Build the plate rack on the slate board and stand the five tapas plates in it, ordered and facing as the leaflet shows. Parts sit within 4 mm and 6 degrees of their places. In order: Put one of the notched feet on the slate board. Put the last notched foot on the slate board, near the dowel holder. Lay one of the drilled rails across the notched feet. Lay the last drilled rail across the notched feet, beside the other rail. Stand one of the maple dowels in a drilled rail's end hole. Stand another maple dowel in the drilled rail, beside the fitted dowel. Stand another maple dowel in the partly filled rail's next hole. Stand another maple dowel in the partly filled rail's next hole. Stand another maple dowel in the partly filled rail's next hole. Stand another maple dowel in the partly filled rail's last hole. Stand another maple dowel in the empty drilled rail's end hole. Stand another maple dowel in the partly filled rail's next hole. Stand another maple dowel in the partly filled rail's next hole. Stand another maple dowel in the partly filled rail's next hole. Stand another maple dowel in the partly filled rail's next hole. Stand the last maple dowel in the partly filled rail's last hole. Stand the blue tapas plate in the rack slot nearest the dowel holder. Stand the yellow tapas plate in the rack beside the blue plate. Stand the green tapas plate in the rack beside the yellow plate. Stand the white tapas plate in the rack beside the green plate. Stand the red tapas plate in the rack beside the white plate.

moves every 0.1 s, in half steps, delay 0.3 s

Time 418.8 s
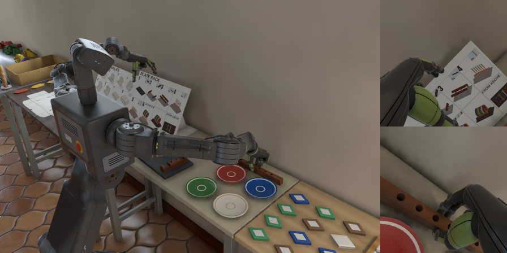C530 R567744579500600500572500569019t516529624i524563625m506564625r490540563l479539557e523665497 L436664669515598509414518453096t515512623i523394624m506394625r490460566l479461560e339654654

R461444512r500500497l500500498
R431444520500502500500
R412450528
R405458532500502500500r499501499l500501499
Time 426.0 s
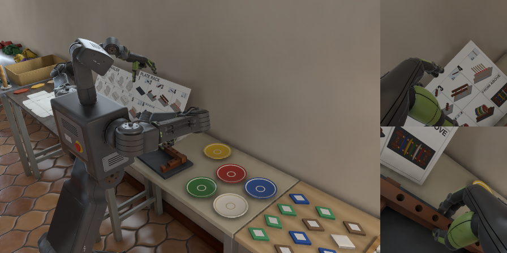C530 R463737619499600503578499563019t515529624i524563625m506563625r490542556l478542551e502668555 L436664669515598508414518453096t515512623i523394624m506394625r490460566l479461560e339654655

R501502494
R502502493
R503500495
R503498495
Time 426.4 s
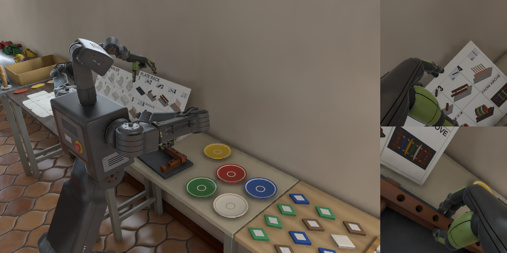C530 R463737619499600503578499562019t515529624i524563625m506564625r490542556l478542551e502669556 L436664669515598509414518453096t515512623i523394624m506394625r490460566l479461560e339654655

hold
hold
hold
hold
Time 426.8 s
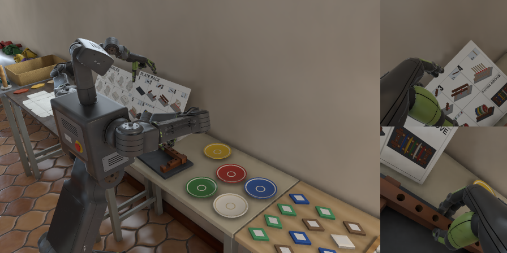C530 R463738619499600503578499563019t515529624i524564625m506564625r490542556l478542551e502669555 L436664670515598508414518453096t515512623i523394624m506394625r490460566l479461560e339654655

Rt501506499i499497500m500497499 L493522501501510502500t500489501i500515501m500512500
R500496497t500501500i500500501m500499500 L485548507503520503500
Rt500498500i500502500m500502500 L477570513504528502500t500486501i501512500m500512500
Rt500496500i500504500m500504500 L473584517505534503500t500488500i501511500m500512500
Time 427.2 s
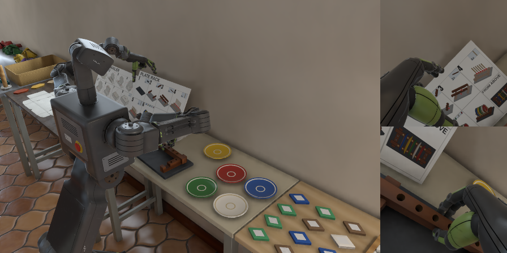C530 R463738619499600503578499563019t515529624i524564625m506564625r490542556l478542551e502669555 L436664669516598509413518454096t515512623i523395624m506394625r490460566l479461560e339654655

Rt500490499i500511499m500511499r500499502l500499501 L473588517504536505500t500488500i500505500m500512500
R500494497t500490500i500511500m500511500r500497503l500499503 L474582516504536505500t500495500i500505500m500505500
R500478497t500493500r500498506l500499503 L476576515504536505500t500496500i500503500m500505500
R503460495t500498500l501499506 L477572513504538505500t500496500i500503500
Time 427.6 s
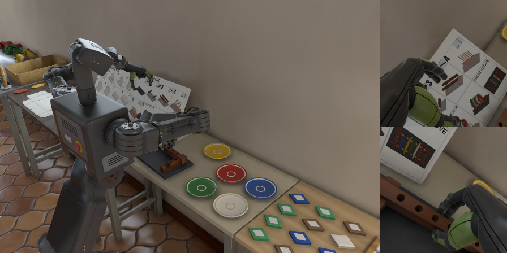C530 R463738619499600503578499563026t515525625i524567626m506567625r490542556l478542551e502669555 L431681673514599508405516475066t515494625i524414626m506412625r490460566l479461560e330657650

R517444483502500499500r500500503 L477568513504538505500t501481498i499509499m500510498r500500497l500500498
R534436472r500500502l501499504 L477564513504538505500t500493499i500504499m500504499r500500499l500500499
R551434461500500497500r500500502l500500502 L480558511504538505500t500503500i500499500m500498500r500500501l500501500
R561438452502500496500r500500502l500500501 L482554510504538505500l500500501
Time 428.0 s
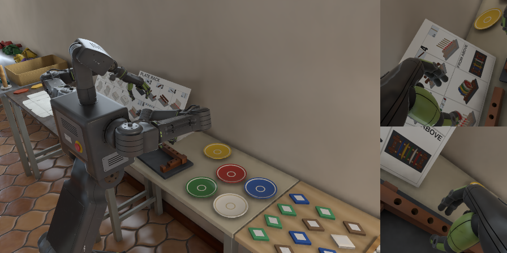C530 R464732618499600503578499563044t515517624i524576626m506576625r490540562l479540556e503666555 L425698677513599506401513502054t515488624i524418625m506419625r490460566l479461560e327659648

R566438448502500496500r500500502l500500501 L482550510504538505500r500500501l500500501e523514512
R566438448502500496500r500500502e541466424 L484546508504538505500e531516516
R565440449502500496500 L485542510504538507500e534514516
R566440448502500496500 L484540508504538507500e537518516
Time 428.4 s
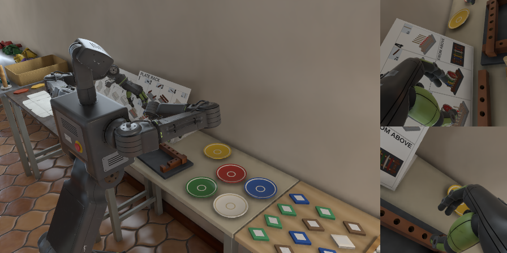C530 R475718610501600505578496562044t515517624i524576626m506576625r490540564l479540559e512657544 L421711680511599504405510530052t515486624i524420625m506419625r490460566l479461559e329662649

R566438448502500496500 L485534507504538505500
R566438448502500496500 L487532506504536505500
R565440449502500496500 L488528505505536506500
R565440449502500496500 L488526505505538506500
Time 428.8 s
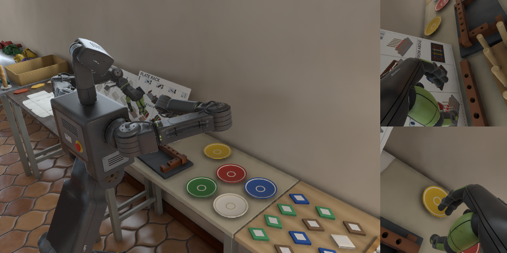C530 R490705599504600507578492562044t515517624i524576626m506577625r490540566l479539560e520649526 L418720683509600504417505556053t515487624i524419625m506419625r490460566l479461560e336666652

R565440449502500496500 L490522503505538506500
R567438450502500496500 L491520502505538506500
R567440450502500496500 L491518502505536506500
R566440448502502496500 L493516501505536506500
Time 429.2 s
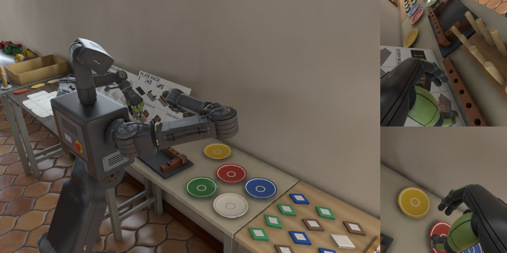C530 R504692588507599508577489562044t515517624i524576626m506577625r490540566l479539560e523643506 L415727684506600504436501577053t515487624i524419625m506419625r490460566l479461560e343669655

R565440449502502496500 L494512502505538506500
R566438451502500496500 L496510501507538505500
R566440451502500496500 L494508499507536505500
R561442452502500496500 L496506498505536503500
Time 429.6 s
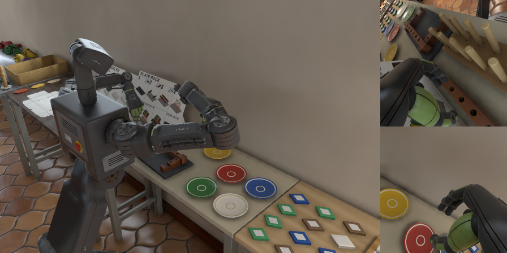C530 R519679577510599509577486562044t515517624i524576626m506577625r490540566l479539560e521641486 L413731685504600506460496592053t515487624i524419625m506419625r490460566l479461560e351672657

R548454461 L496504498505538503500
R532468473502500499500 L497504497505538503500e525494505
R515482487 L497502497505536503500
L499500496505536503500
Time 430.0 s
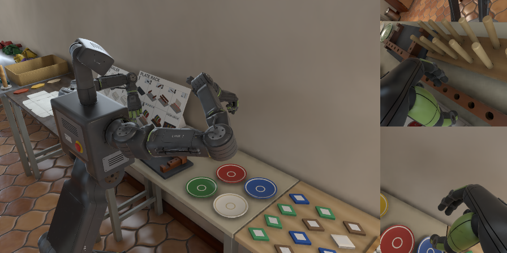C530 R533667567513599511577483562044t515517624i524576626m506577625r490540566l479539560e518642473 L412733686504599509488491599053t515487624i524419625m506419625r490460566l479461560e357673658

R499498498 L499500496504538502500
L499498496506538501500
L502496493506538501500
L502494493504536502500
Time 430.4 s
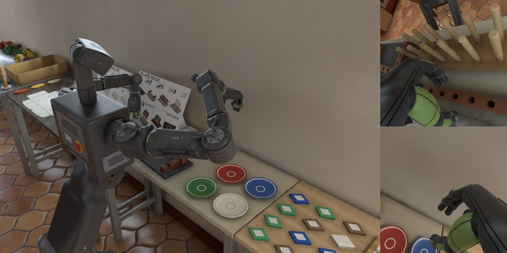C530 R536664565513598511577483562044t515517624i524576626m506577625r490540566l479539560e516642470 L412734685505599512516487598053t515487624i524419625m506419625r490460566l479461560e361672658

L504494492503536500500
L504496492503538500500
L505496491503538500500
L505494491503536500500
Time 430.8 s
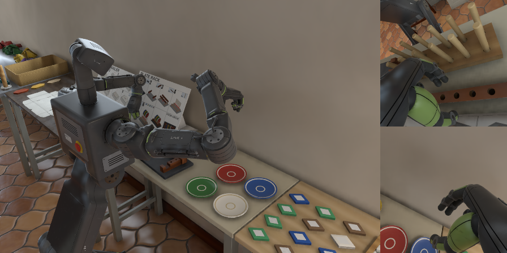C530 R536664565513598511577483562044t515517624i524576626m506577625r490540566l479539560e516642470 L413734685508599514543484589053t515487624i524419625m506419625r490460566l479461560e363671659

L504494492503528500500
L503496495501520502500
L502496496500510500500
L500498497
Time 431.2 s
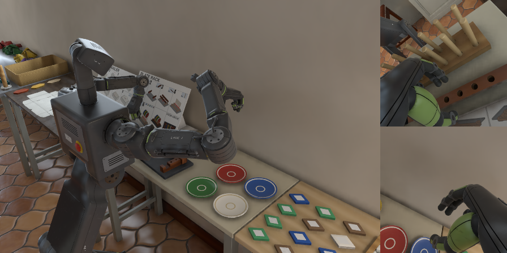C530 R536664565513598511577483562044t515517624i524576626m506577625r490540566l479539560e516642470 L414733683512598513565483574053t515487624i524419625m506419625r490460566l479461560e364671659

hold
hold
hold
hold
L497514500t500494500i500505500m500505500
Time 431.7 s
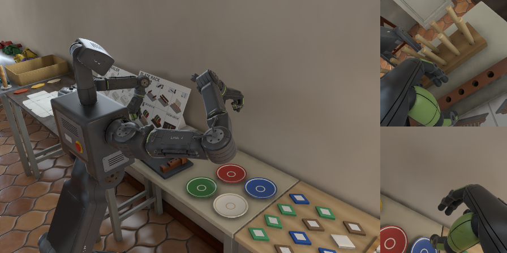C530 R536664565513598511577483562044t515517624i524576626m506577625r490540566l479539560e516642470 L415733682512598512570483569053t515487624i524419625m506419625r490460566l479461560e364671659

L496532501e507506499
L496536501i500505500
L497530500t500496500i500505500m500504500
L496528498t500496500i500505500m500504500
L497522497i500505500m500504500
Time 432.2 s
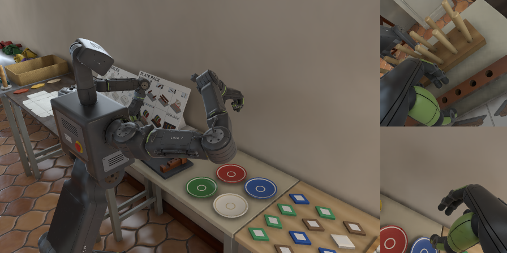C530 R536664565513598511577483562044t515517624i524576626m506577625r490540566l479539560e516642470 L414738683512598512570483569044t515482624i524424625m506423625r490460566l479461560e365672659

L499512498t500496500i500505500m500504500
Lt500496500i500505500m500504500
L499498498t500496500i500505500m500504500
Lt500496500i500505500m500504500
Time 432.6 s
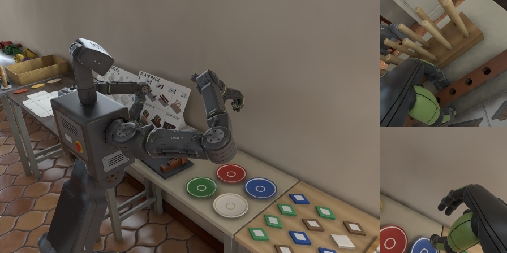C530 R536664565513598511577483562044t515517624i524576626m506577625r490540566l479539560e516642470 L414743683512598512570483569035t515478624i524430625m506427625r490460566l479461560e366674658

L499496498500498500500t499496500i500505500m500504500
Lt499496500i500505500m500504500
Lt499500500i500501500m500504501
Lt500501500m500504501
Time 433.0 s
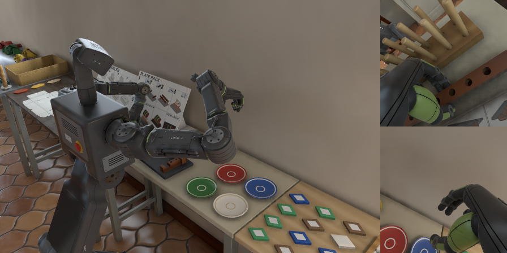C530 R536664565513598511577483562044t515517624i524576626m506577625r490540566l479539560e516642470 L414744683512598512570483569025t516474624i524435626m506433625r490460566l479461560e366674658

Lt500498499i500502499m501500500
Lt501492499i499505499m500501499r500500499l500500499
L499496498t501487497i499507498m500503498r500500497l500500497
Lt501485496i499508498m499506497l501500497
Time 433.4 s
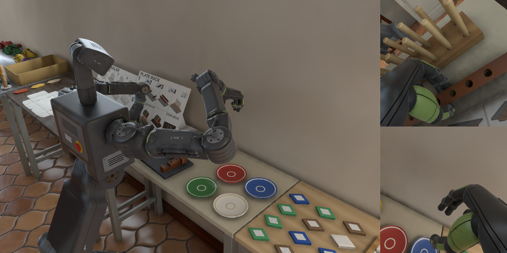C530 R536664565513598511577483562044t515517624i524576626m506577625r490540566l479539560e516642470 L414744683512599512569483570023t515475625i524436626m506436626r490460566l479461560e366674658

L499494498r500500497
L500476497i499509498r500500497l501499498
L505452496502502499500r500500497l501500498
L518432490504510492500m500506498r500500497l500500498
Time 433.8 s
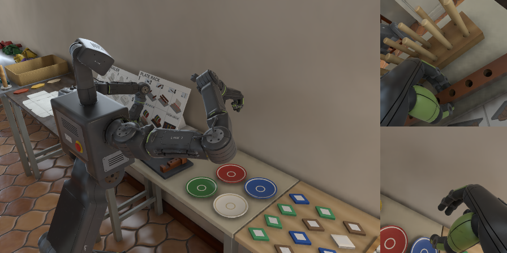C530 R536664565513598511577483562044t515517624i524576626m506577625r490540566l479539560e516642470 L414743683512599512569483570020t515471624i524437626m506436625r490460564l479461557e366674658

L534420482506516482500r500500497l500500498
L547418466508518478500
L553422451511516478500t502487497r500499497l500499498
L553428438510510481500e500478503
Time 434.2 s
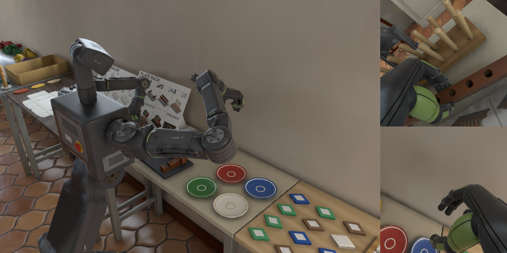C530 R536664565513598511577483562044t515517624i524576626m506577625r490540566l479539560e516642470 L417733681517598513572478566019t515471624i524437626m506436625r490460560l479461555e364671659

L551436427509506482500e505478503
L548444419509504485500r499499499l500499499
L545448413509502485500
L544454409507500489500
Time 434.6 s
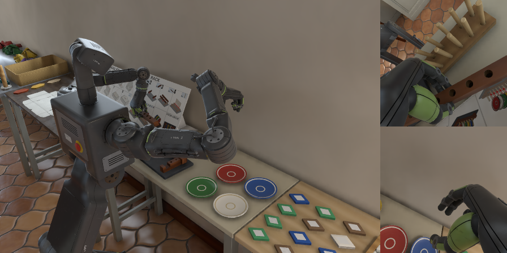C530 R536664565513598511577483562044t515517624i524576626m506577625r490540566l479539560e516642470 L429716671533592518573462557019t515472624i524438626m506436625r491459557l479460552e362666659

L542460406506498492500i498509497r500498499
L538470401505496493500
L534478397503494497500e561490499
L530492395499494506500e576488494
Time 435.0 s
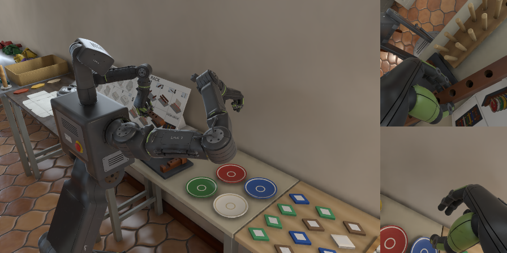C530 R536664565513598511577483562044t515517624i524576626m506577625r490540566l479539560e516642470 L440706652542588524570452553019t515472624i524438626m506436625r490458557l478459551e367663660

Re499494498 L523506396496496511500e578486490
L510528406490496519500e569500487
L499548420483496527500e560520484
L488562445480498529500
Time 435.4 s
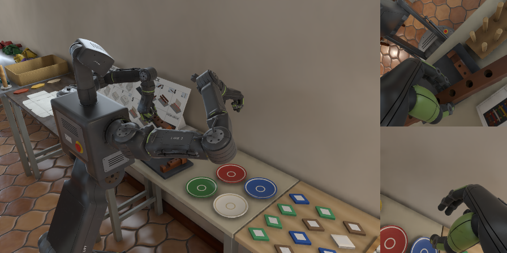C530 R536664565513598511577483562044t515517624i524576626m506577625r490540566l479539560e516643470 L447703630540588527568452555019t515472624i524438626m506436625r490457556l478459551e380662660

L482566468479500528500
L482564484482502520500
L486560493490502510500
L493534498
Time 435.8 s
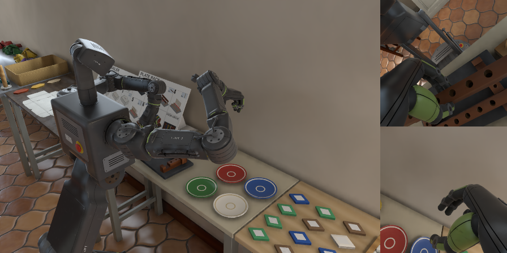C530 R537664564513599511577483562044t515517624i524576626m506577625r490540566l479539560e516642470 L446714614521596517575473561019t515472624i524438626m506436625r490457556l478459551e394665656

L497510500498500501500
L497498500
hold
hold
